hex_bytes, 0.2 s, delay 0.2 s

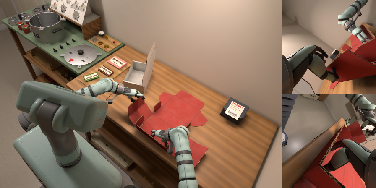R 136 992 553, 8 99 11, -79 -1 62, 77, tips 14 -6 104, 17 83 105, 3 84 105. L 26 881 738, 62 79 0, -76 60 23, 26, tips 15 -13 90, 13 -66 91, 5 -37 62. Base. Camera 1005, 3 75 67, 100 -4 0

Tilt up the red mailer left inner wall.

8008008008008008000E58008008008008008008008008007738B1779800800800AF6800800800800800800800800800800800800
